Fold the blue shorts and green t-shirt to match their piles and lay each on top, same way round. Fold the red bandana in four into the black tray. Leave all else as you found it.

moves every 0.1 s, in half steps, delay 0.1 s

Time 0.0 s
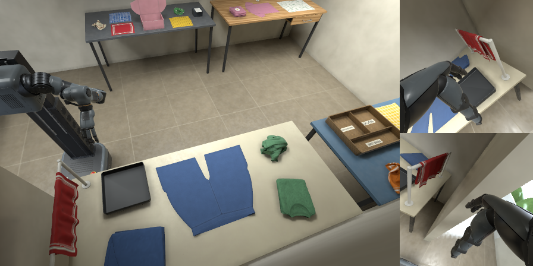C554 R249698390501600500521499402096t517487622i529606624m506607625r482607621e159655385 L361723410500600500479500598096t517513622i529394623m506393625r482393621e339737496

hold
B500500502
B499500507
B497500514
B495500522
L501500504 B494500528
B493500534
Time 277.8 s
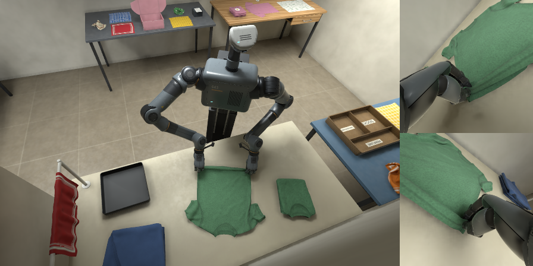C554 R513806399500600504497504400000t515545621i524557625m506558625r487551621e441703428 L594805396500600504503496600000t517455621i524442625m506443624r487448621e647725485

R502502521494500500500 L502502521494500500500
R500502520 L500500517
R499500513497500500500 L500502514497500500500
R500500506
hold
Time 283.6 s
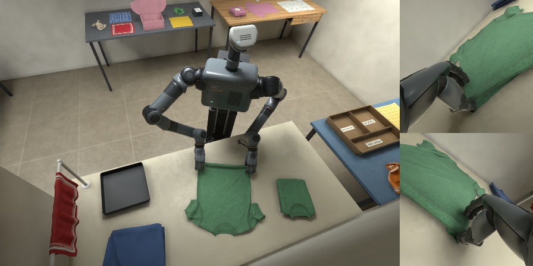C554 R514805403500599484498484401045t517516623i526578625m506578625r485578621e442709432 L594805399499599484502516599046t517484624i526422625m506422625r485422621e640722496

R500502500 L500502500
R500502500
R500502500 L500502500
R500504500
L500502500
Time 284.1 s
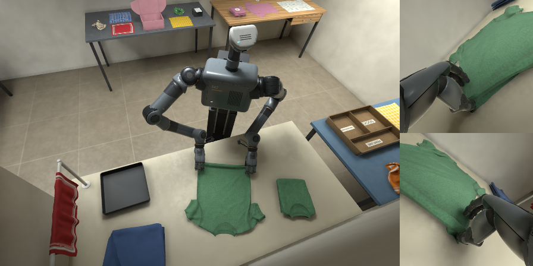C554 R514805403500599484498484401045t517516623i526578625m506578625r485578621e442709432 L594806399499599484502516599046t517484624i526422625m506422625r485422621e640723496

R500502500 L500502500
R499504501 L501502501
R494504503 L506502503
R492502506 L509504506
R492502506t500499500 L507504507
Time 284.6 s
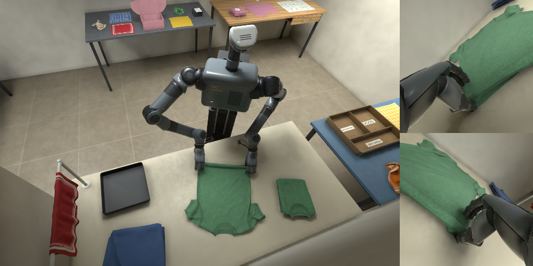C554 R514806403500599485498485401045t517517623i526578625m506578625r485578621e442709433 L595806399499599484502516599046t517484624i526422625m506422625r485422621e640722497

R492504506 L507502507
R492504506t500498500 L507504507
R492502506 L509504506
R492502506t499497501 L509502506t500502500
R493504504 L506502506
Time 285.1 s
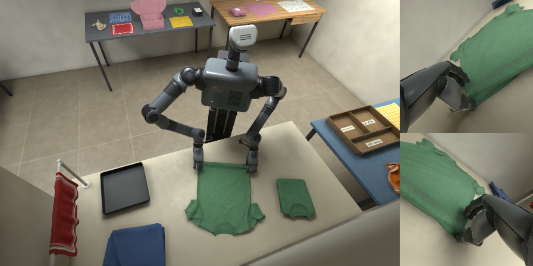C554 R512806405500599484498484401045t518517623i526578625m506578625r485578621e440708434 L597806401499599485502515599044t517483624i526422625m506422625r485422621e640721498

R493504504t499497501 L506504506499502499500t499503500
hold
Rt499496500 Lt499504500
L503504500t499504500
Rt498496500
Rt498496500 Lt499504500
Rt498497500i500499500r500499500 Lt499503500m500501500r500501500
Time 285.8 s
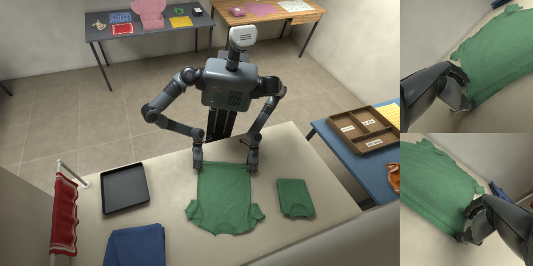C554 R511806405500599485498485401045t517516624i526578625m506578625r485578621e440708434 L597806402500599484503516599045t517484623i526422625m506422625r485422621e640720499

R499494501t500501500i500498500m500499500r500495500 L501494499t499500500i500501500r500505500
R500480500501498501500t500510498i500494499m500497499r501494500e485496518 L503478497503502500500t500492499i500504499m500503499
R501462496501496501500t500504500i500498500m500499500r500496500e477486520 L503458491503504500500t500497500i500502500m500502500r500501500
R503444494503496500500t501511498i500494499m500497499r500497500e479470507 L506442489503504500500t501493500i500504500m500503500r500503500
R506436494503496500500t500497501i500501501m500499501r500503500e480460497 L507436487504506499500t501487498i499508499m500505499r500504500
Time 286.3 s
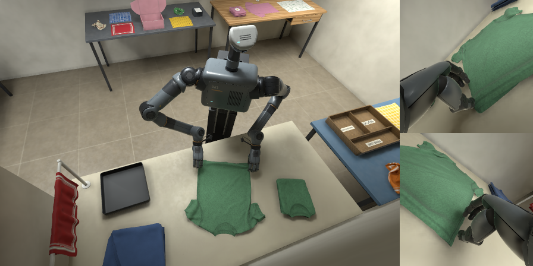C554 R511798405500599486500486401036t517522623i526574625m506576624r485572621e436704437 L598798400499599486505514599039t517480623i526425624m506425625r485426621e647716497

R506436494504494501500i500501500e482456496 L504434487506506500500t500501500i500500501m500501500r500499500
R504448496504494501500e486464497 L503444489504504501500i500498500m500499500
R503462497503496500500e490474499 L503460491503504500500
R501478499 L501476496
R500490500 Li500499500
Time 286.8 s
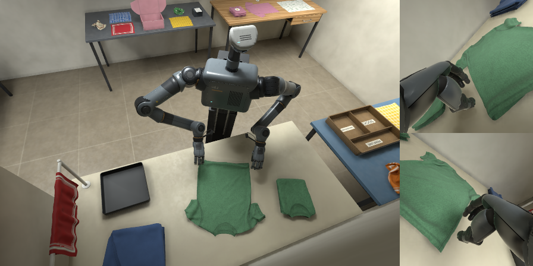C554 R512785404500599489504489401039t517519624i526575625m506575625r485575621e432696436 L599785398499599490509510599039t517480623i526425624m506425624r485425621e656709491

hold
hold
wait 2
L501504496
L507508490503500500500
L511512483504500499500e500512486
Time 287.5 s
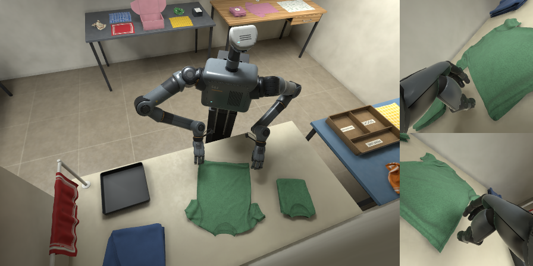C554 R512785404500599489504489401039t517519624i526575625m506575625r485575621e432696436 L599785397499599490509510599039t517481623i526425624m506425624r485425621e657709490

L514518474506500500500e496520484
L515522467507498501500e497522477
L517522460507498501500e498526470
L518524453509500503500e497528466
L519524446509500506500e497530460
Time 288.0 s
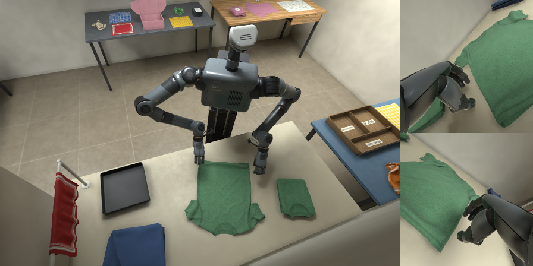C554 R512785404500599489504489401039t517519624i526575625m506575625r485575621e432696436 L603791389498600496508504600039t517481623i526425624m506425624r485425621e656716483

L517522438509500508500e495532453
L512520433510500510500e494534449
L508512426510500513500e491534443
L501506422509502517500e490532439
L494498418506504520500e490528434
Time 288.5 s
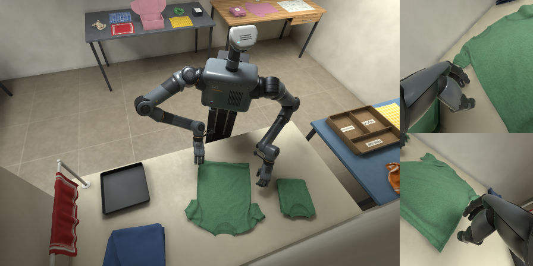C554 R512785404500599489504489401039t517519624i526575625m506575625r485575621e432696436 L607796370488599506508495600039t517481623i526425624m506425624r485425621e654725468

L485488415506508523500e487526428
L475480414504512524500e484522422
L467470411503518523500e485514415
L461464414500528520500e485506407
L459460420496540513500e487494400
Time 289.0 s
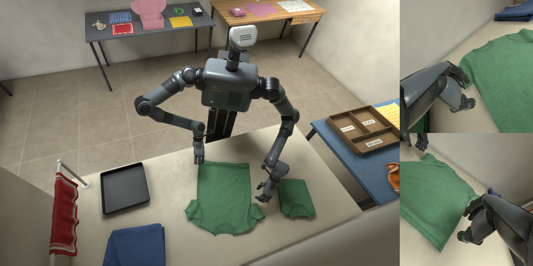C554 R512785404500599489504489401039t517519624i526575625m506575625r485575621e432696436 L600791347468594513522494597039t517481623i526425624m506425624r485425621e650730444

L463462430493550501500e489480397
L474464441490558493500e491468398
L488468452487560487500e494460410
L504466459484560485500e495454419
L514462463484558485500e495450428
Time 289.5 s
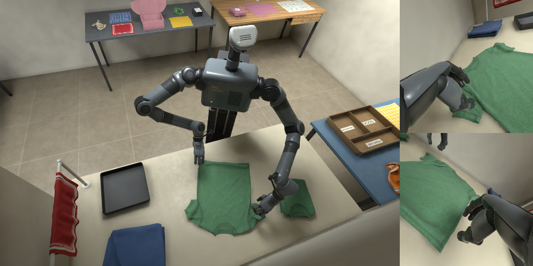C554 R512785404500599489504489401039t517519624i526575625m506575625r485575621e432696436 L593781330480596520568499574039t517481623i526425624m506425624r485425621e648721418

L520458463484552487500e495450436
L522456463484548490500e495450445
R500500500 L522452466484544493500e495452453
L522452469486538494500e494456463
L521454473487532496500e496460470
